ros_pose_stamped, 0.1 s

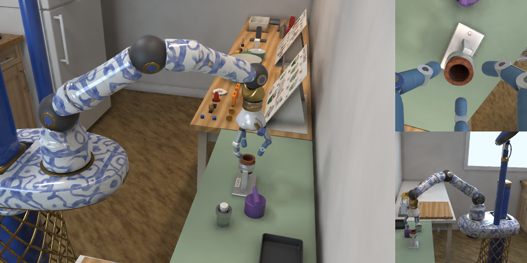R 607 138 148, 0 -1 -100, -99 17 -1, 61, tips 0 -38 146, 33 19 146, -33 19 146. Camera 580 -925 808, -11 86 -49, 99 14 2
pose: {position: {x: 0.6066, y: 0.1377, z: 0.1481}, orientation: {x: 0.645, y: -0.764, z: 0.004, w: 0.001}}
gripper: {position: 0.0606}
thumb: {thumb_x: 0.0000, thumb_y: -0.0379, thumb_z: 0.1464}
index: {index_x: 0.0333, index_y: 0.0193, index_z: 0.1463}
middle: {middle_x: -0.0334, middle_y: 0.0191, middle_z: 0.1463}

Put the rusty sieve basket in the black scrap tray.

pose: {position: {x: 0.6088, y: 0.1451, z: 0.1258}, orientation: {x: 0.652, y: -0.759, z: 0.006, w: -0.003}}
gripper: {position: 0.0531}
thumb: {thumb_x: 0.0000, thumb_y: -0.0319, thumb_z: 0.1464}
index: {index_x: 0.0283, index_y: 0.0163, index_z: 0.1463}
middle: {middle_x: -0.0284, middle_y: 0.0161, middle_z: 0.1463}
